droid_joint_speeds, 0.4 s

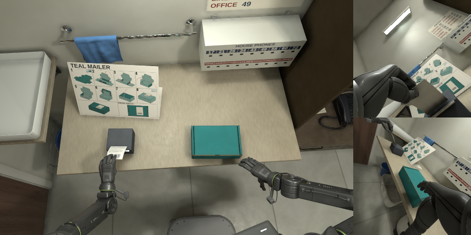R joints 67 76 -112 134 18 -28 58, 348 -185 917, 1 13 -99, 80 60 9, 81, tips 12 -31 89, 18 110 89, 3 111 91, -11 112 87, -26 105 69. L joints 40 80 -99 101 -81 -65 158, 463 405 951, 84 -4 -54, -54 3 -84, 0, tips 13 -33 104, 18 -43 105, 3 -44 105, -10 -41 102, -23 -40 91. Torso joints 816. Base. Camera 171 144 2052, 39 -2 -92, -6 -100 -1

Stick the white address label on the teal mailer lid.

[0.00, 0.00, 0.00, 0.00, 0.00, 0.00, 0.00, 0.00, 0.000, 0.000, 0.000, 0.000, 0.000, 0.000, 0.000, 0.000, 0.000, 0.000, 0.000, 0.000, 0.000, 0.000, 0.000, 0.00, 0.01, 0.01, 0.01, 0.00, 0.00, 0.00, 1.00, 0.000, 0.000, 0.000, 0.000, 0.000, 0.000, 0.000, 0.000, 0.000, 0.000, 0.000, 0.000, 0.000, 0.000, 0.000, 0.000, 0.000, 0.000, 0.000]
